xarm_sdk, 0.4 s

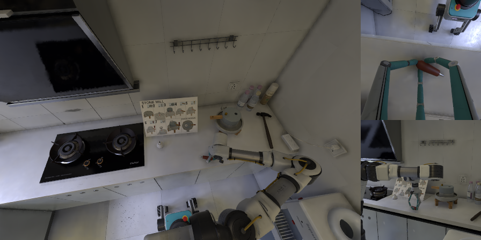R 414 -300 16, 0 0 -100, 40 92 0, 23, tips 0 -17 197, 17 8 199, -17 8 199. Base. Camera 105 -22 1025, 56 -10 -82, -18 -98 0
arm.set_servo_cartesian([413.6, -300.0, 16.3, -180.0, 0.1, 156.3])
arm.set_gripper_position(114)
arm.move_thumb(0.0, -16.8, 197.5)
arm.move_index(17.3, 7.7, 198.6)
arm.move_middle(-17.1, 7.6, 198.5)
base.move(0.0, 0.0, 0.0)

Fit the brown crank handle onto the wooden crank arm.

arm.set_servo_cartesian([419.5, -300.8, 46.7, -180.4, 1.9, 160.3])
arm.set_gripper_position(41)
arm.move_thumb(0.0, -12.2, 196.1)
arm.move_index(5.0, 3.0, 194.3)
arm.move_middle(-4.8, 2.9, 194.2)
base.move(-0.1, -0.1, 0.0)
